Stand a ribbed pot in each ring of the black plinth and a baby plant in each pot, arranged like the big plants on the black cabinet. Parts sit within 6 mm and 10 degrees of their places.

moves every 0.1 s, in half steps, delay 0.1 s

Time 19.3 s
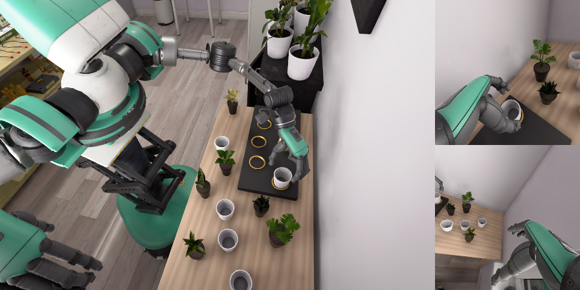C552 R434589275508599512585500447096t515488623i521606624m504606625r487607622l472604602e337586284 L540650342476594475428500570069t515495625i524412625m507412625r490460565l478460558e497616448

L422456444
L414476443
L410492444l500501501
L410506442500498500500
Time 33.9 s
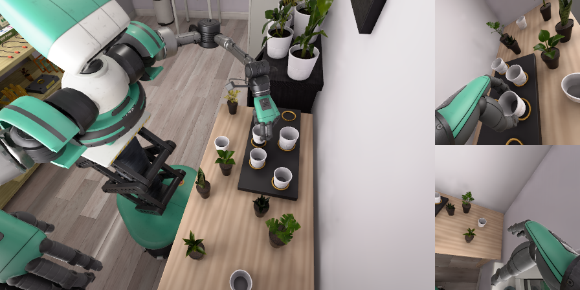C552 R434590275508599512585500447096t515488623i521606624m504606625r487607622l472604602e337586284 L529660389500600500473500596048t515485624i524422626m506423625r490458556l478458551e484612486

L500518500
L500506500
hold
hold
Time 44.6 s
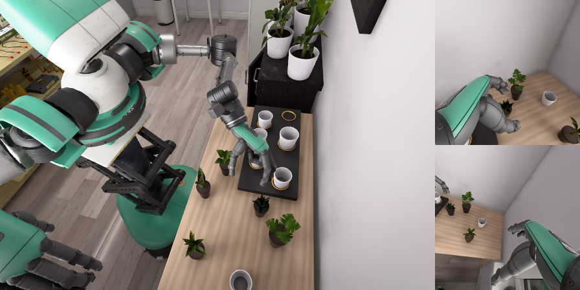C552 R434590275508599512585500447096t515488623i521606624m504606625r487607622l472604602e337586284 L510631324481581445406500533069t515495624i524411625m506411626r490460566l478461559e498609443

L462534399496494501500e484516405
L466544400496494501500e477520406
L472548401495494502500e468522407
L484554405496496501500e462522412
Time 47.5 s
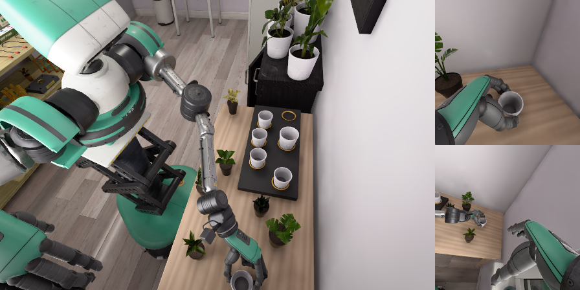C552 R434590275508599512585500447096t515488623i521606624m504606625r487607622l472604602e337586284 L504670271485577438403500524050t515487625i524422626m506423626r490460566l478461559e473622391

L499482502500498500500t501487498i499504499m500503498r500500497l501500497
L498464506500496500500t501486498i499506500m500505499
L492446527500490500500t501486498i500509499m500508499r500500497e537476528
L484434550500482500500r500500497l501500498
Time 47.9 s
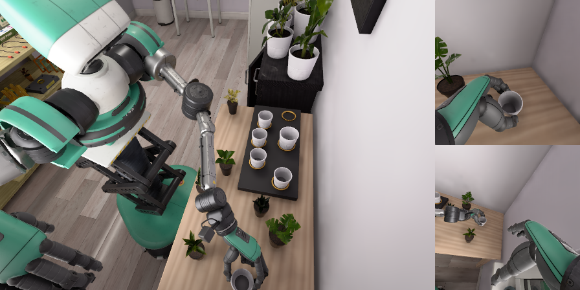C552 R434590275508599512585500447096t515488623i521606624m504606625r487607622l472604602e337586284 L504666272486577437402500522049t515485624i523420625m506422625r490460563l479461557e475621392

L485432576500476500500l501499498
L490436592500476500500t501486498r500500497l500499498
L501440603500476500500r500500497l500500498e552480574
L509444603500478500500e545478574
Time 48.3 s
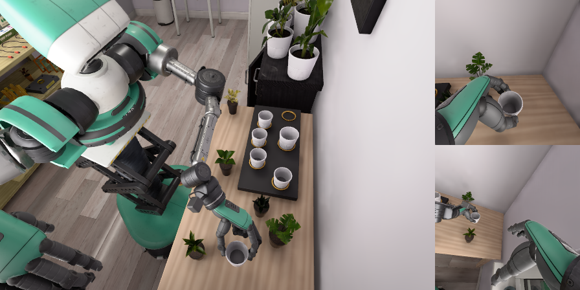C552 R434590275508599512585500447096t515488623i521606624m504606625r487607622l472604602e337586284 L502652288497577436400501506048t515485624i524422625m506423625r491460560l479460554e485617403

L520450603501478503500r500499498l500499498e539480574
L529454602501480503500e535484574
L538458601502480501500e530484577
L544460601500482500500t502485498r499499499l500499499e524484579
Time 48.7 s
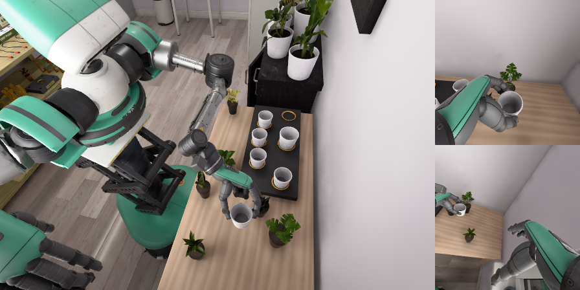C552 R434590275508599512585500447096t515488623i521606624m504606625r487607622l472604602e337586284 L506642309506576436400500491048t515485624i524422625m506423625r491459558l479459552e494613419

L549464601500484500500e519484583
L550468601502484501500e514486586
L552472602502484501500r500499499l500500499e507488586
L555476601500484500500e503490586
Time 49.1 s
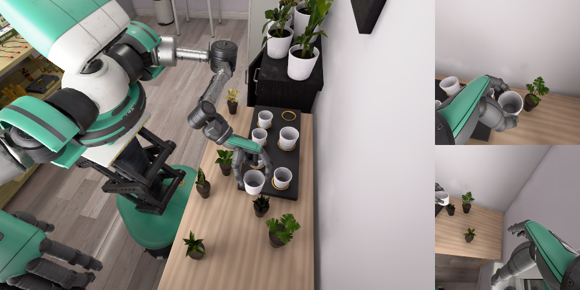C552 R434589275508599512585500447096t515488623i521606624m504606625r487607622l472604602e337586284 L516635329514577437402500479048t515485624i524422625m506423625r490459557l478458552e498610436

L557484601500486500500e498492589
L557488600502486501500e491494588
L557492601502488501500e485496588
L555498601500488500500e479496586
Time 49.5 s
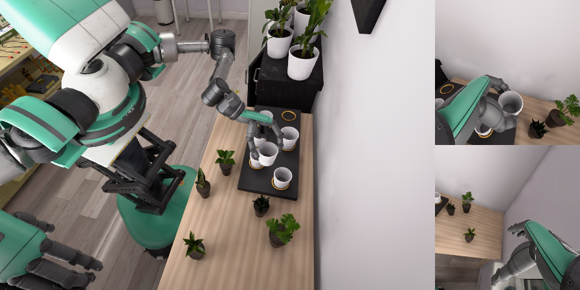C552 R435589275508599512585500447096t515488623i521606624m504606625r487607622l472604602e337586284 L528632350520577439405500469048t515485624i524422625m506423625r490458556l478458551e498608454

L552508602500488500500e475498587
L555510601500488500500e469498578
L553518600502488501500e466500577
L551522599500488500500e463496574
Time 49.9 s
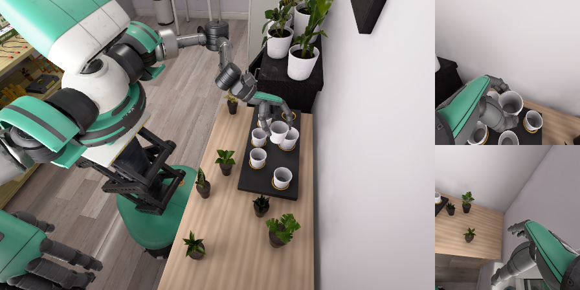C552 R434589275508599512585500447096t515488623i521606624m504606625r487607622l472604602e337586284 L540634371525577441408500461048t515485624i524422625m506423625r490458556l478458551e492608472

L549528601501488498500
L549530601500488500500
L547534598500488500500
L545538597500488500500
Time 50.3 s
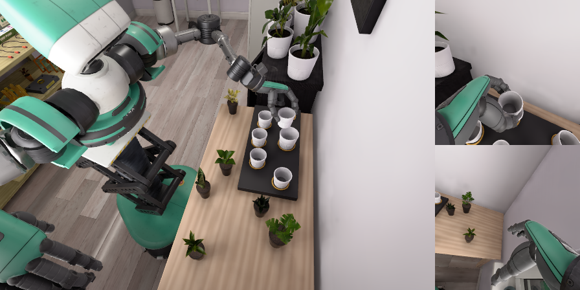C552 R434590275508599512585500447096t515488623i521606624m504606625r487607622l472604602e337587284 L550640392530577443411500454048t515485624i524422625m506423625r490458556l478458551e484607486

L544544597501488498500
L542546594500488500500
L540548589500488500500
L535548581502488501500
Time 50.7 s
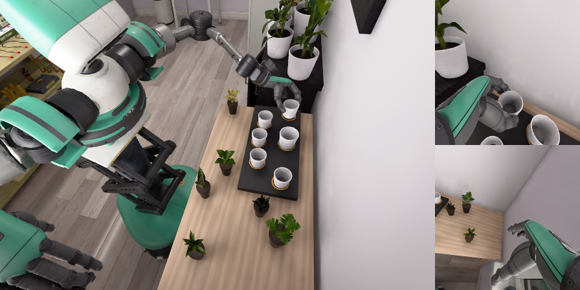C552 R434590275508599512585500447096t515488623i521606624m504606625r487607622l472604602e337587284 L559649412534576445416500447048t515485624i524422625m506423625r490458556l478458551e476608495

L525544560502490501500
L516534538500492500500
L508518518
hold
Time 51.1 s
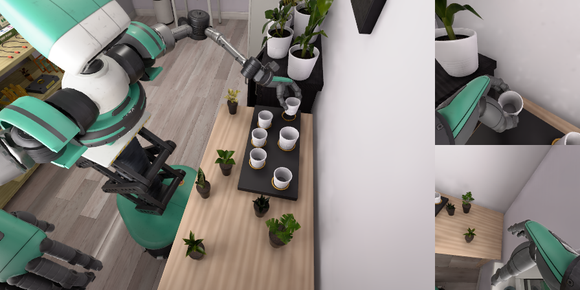C552 R434590275508599512585500447096t515488623i521606624m504606625r487607622l472604602e337587284 L564657423538577448419500441048t515485624i524422625m506423625r490458556l478458551e472608499

hold
L500498500
L500500500
L496508501
L494518500
L494522500
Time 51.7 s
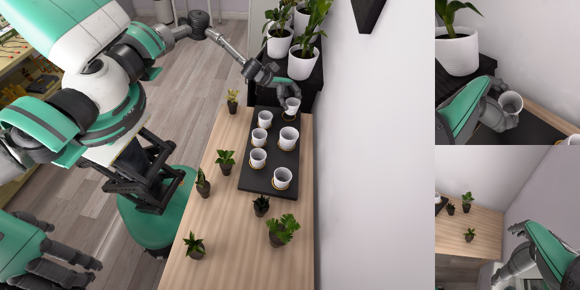C552 R434590275508599512585500447096t515488623i521606624m504606625r487607622l472604602e337587284 L564658423538577448419500441048t515485624i524422625m506423625r490458556l478458551e472608499

L498522499
L500520500
L500520500e503498497
hold
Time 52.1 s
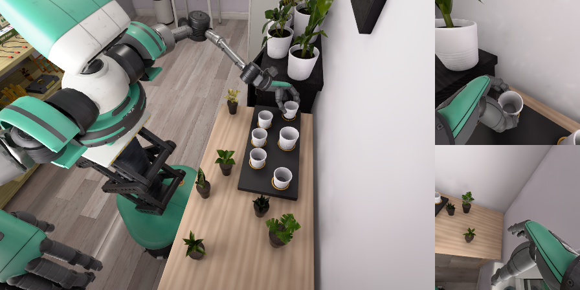C552 R434590275508599512585500447096t515488623i521606624m504606625r487607622l472604602e337587284 L563663423538577448419500441048t515485624i524422625m506423625r490458556l478458551e473609498

hold
hold
hold
hold
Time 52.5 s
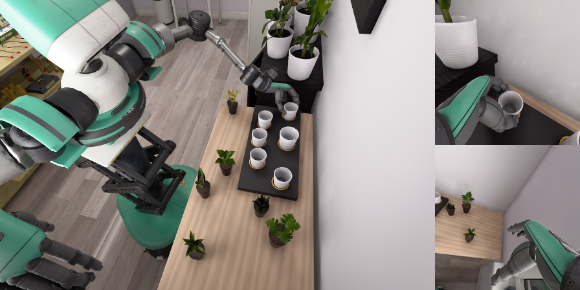C552 R434590275508599512585500447096t515488623i521606624m504606625r487607622l472604602e337586284 L563664423538577448419500441048t516485624i524422625m506423625r490458556l478458551e473609498

hold
Lt500492500i499504500m500503500
L500498500t501500500i500501500m500501500
Lt500501500i500499500m500499500
L500498500t500501500i500498500m500498500
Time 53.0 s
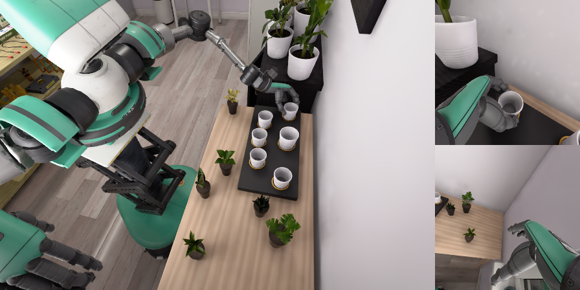C552 R434590275508599512585500447096t515488623i521606624m504606625r487607622l472604602e337586284 L563664423538577448419500441050t516486624i524421625m506422625r490458556l478458551e473609498

Lt500501500i500497500m500497500
L500496500t500502500i500497500m500497500
L500494500t500507500i500492500m500491500r500500503l500501503
L500492500t500507500r500501504
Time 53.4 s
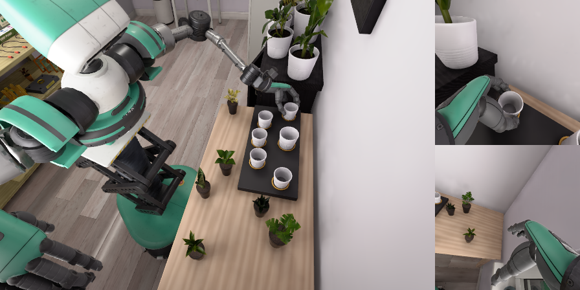C552 R434590275508599512585500447096t515488623i521606624m504606625r487607622l472604602e337586284 L564664423538577448419500441054t516488624i524418625m506420625r490458556l478458551e473609498

L497480501r500503505l501502506
L497464501r500501506
L499454497499500497500l500500503
L498456495r500499503l500500502
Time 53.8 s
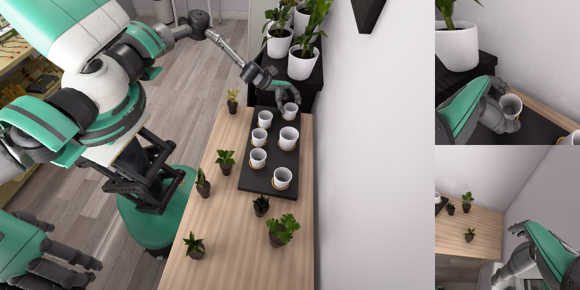C552 R434590275508599512585500447096t515488623i521606624m504606625r487607622l472604602e337586284 L563660423538577448419500441068t515495624i524411625m507412625r490460562l479461556e472608499

L498472495498502499500r500500502l500500502
hold
hold
Lr500500501
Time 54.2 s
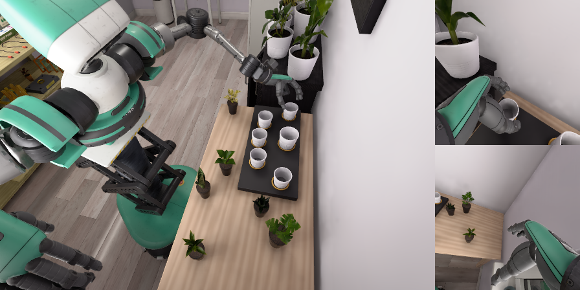C552 R434590275508599512585500447096t515488623i521606624m504606625r487607622l472604602e337586284 L563654422538576447419500442069t516495624i524411625m507412625r490460565l478461559e472607499

hold
Lt500502500i499497500m499505499
Lt499507501i496492501m498522490
Lt500513500i494487500m499537472
Lt500514499i494488499m500537459
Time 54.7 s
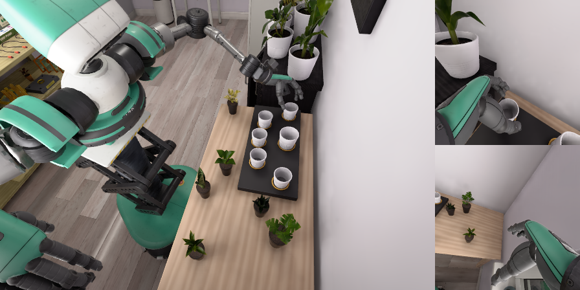C552 R434590275508599512585500447096t515488623i521606624m504606625r487607622l472604602e337586284 L563654422538576447419500442069t515500625i522405626m505426620r490460566l478461559e472607499

Lt500510498i496492498m499523463
Lm500510476
Li498497499
Li498499499m501500495
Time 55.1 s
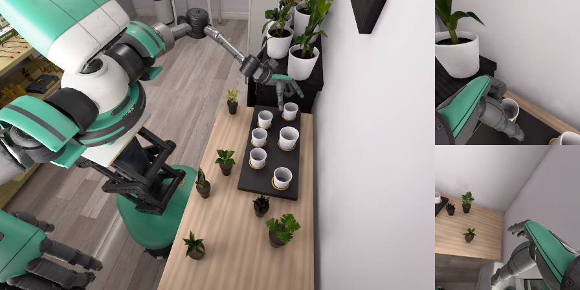C552 R434590275508599512585500447096t515488623i521606624m504606625r487607622l472604602e337586284 L563654422538576447419500442071t515512623i517395624m505457578r490460566l478461559e472607499

L496498499t500498501i498503501
L484492490497498497500t500492501i499508501
L469486480493498495500t500489502i500511501
L448480466490498492500t500486501i500512500
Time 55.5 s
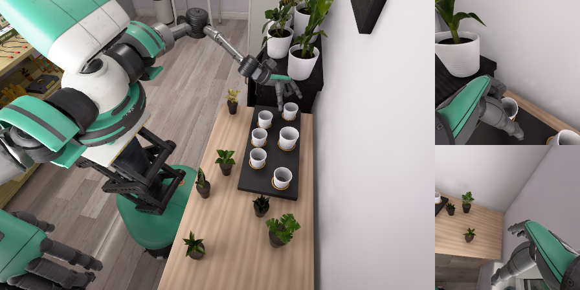C552 R435590275508599512585500447096t515488623i521606624m504606625r487607622l472604602e337586284 L561653421540575446419500441065t515509624i515401626m506456574r490460566l478461559e471607500

L434476455486498491500i500511500
L423480442483498488500i500504500
L422486433483498488500t500497498i500504500
L420498428481500487500t500502500i500503500
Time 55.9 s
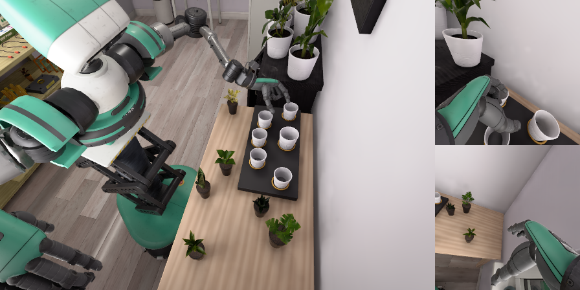C552 R434589275508599512585500447096t515488623i521606624m504606625r487607622l472604602e337586284 L548649411546566440420500440047t515496625i515413626m506456574r490460566l478461559e470606501

L422504427481502487500t500496501i500509500m500500499r500500499l501500499e526520475
L422512429481502487500t500496500i500501500m500501500r499500500l500500501
L421516431483502488500i500503500m500500499r500500499l501500500
L414522437483504489500t500503499i500496500m500500501r500500501l500500501
